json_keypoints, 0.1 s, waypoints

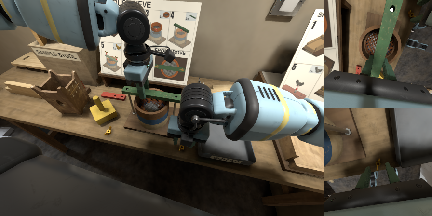R 401 0 830, 0 0 -100, 6 -100 0, 42. L 497 171 941, 0 0 -100, -100 -6 0, 27. Base. Camera 205 21 1250, 60 17 -78, 28 -96 0
{"right": {"points": [400.7, -0.1, 950.1, 399.3, 31.1, 830.2, 402.8, -30.9, 830.0]}, "left": {"points": [495.9, 171.1, 1061.5, 473.0, 169.5, 941.4, 520.0, 172.1, 941.6]}, "base": [0.0, 0.0, 0.000]}

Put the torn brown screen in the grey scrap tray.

{"right": {"points": [400.6, 0.0, 1020.1, 399.5, 31.1, 900.1, 402.6, -30.9, 900.1]}, "left": {"points": [490.5, 190.2, 1101.5, 481.0, 189.4, 981.4, 500.9, 190.6, 981.5]}, "base": [-0.4, 0.2, 0.001]}
